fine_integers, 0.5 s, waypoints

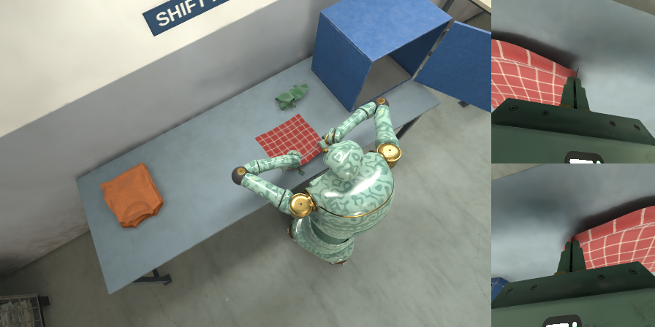R 377 -131 63, 24 1 -97, -1 100 1, 2. L 378 125 63, 24 0 -97, -2 100 -1, 2. Base. Camera -107 479 1547, 39 -9 -92, -47 -87 -11
37705,-13098,6263,-117,28972,152,194,37834,12474,6336,-350,28973,-73,202,0,0,0

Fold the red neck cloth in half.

40381,-13036,13234,-256,28175,107,0,40525,12421,13452,-341,28189,-128,42,1,9,-1
